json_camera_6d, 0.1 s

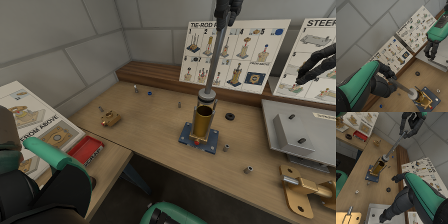R 326 -45 203, 7 70 71, -72 -46 52, 96, tips 15 -12 123, 24 105 124, 6 106 125, -10 40 66, -22 39 60. L 104 -171 206, 16 62 77, -61 67 -42, 7, tips 15 -35 124, 23 -58 125, 6 -57 125, -10 -43 56, -22 -42 51. Base. Head 24 36. Camera 1255, -7 -70 -71
{"right": {"position": [0.326, -0.045, 0.203], "rotation": [-0.689, 0.553, -0.469, -0.721, -0.456, 0.522], "gripper": 0.096, "thumb": [0.015, -0.012, 0.123], "index": [0.024, 0.105, 0.124], "middle": [0.006, 0.106, 0.125], "ring": [-0.010, 0.040, 0.066], "little": [-0.022, 0.039, 0.060]}, "left": {"position": [0.104, -0.171, 0.206], "rotation": [0.779, 0.400, -0.484, -0.608, 0.672, -0.424], "gripper": 0.007, "thumb": [0.015, -0.035, 0.124], "index": [0.023, -0.058, 0.125], "middle": [0.006, -0.057, 0.125], "ring": [-0.010, -0.043, 0.056], "little": [-0.022, -0.042, 0.051]}, "base": [0.000, 0.000, 0.000], "head": [0.420, 0.630]}

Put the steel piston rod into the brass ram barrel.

{"right": {"position": [0.326, -0.045, 0.203], "rotation": [-0.689, 0.553, -0.468, -0.721, -0.456, 0.522], "gripper": 0.096, "thumb": [0.015, -0.012, 0.123], "index": [0.024, 0.105, 0.124], "middle": [0.005, 0.106, 0.125], "ring": [-0.010, 0.040, 0.067], "little": [-0.021, 0.039, 0.060]}, "left": {"position": [0.104, -0.170, 0.204], "rotation": [0.779, 0.400, -0.483, -0.608, 0.671, -0.424], "gripper": 0.000, "thumb": [0.015, -0.052, 0.118], "index": [0.022, -0.050, 0.122], "middle": [0.006, -0.049, 0.121], "ring": [-0.011, -0.042, 0.056], "little": [-0.022, -0.042, 0.051]}, "base": [0.000, 0.000, 0.000], "head": [0.420, 0.629]}
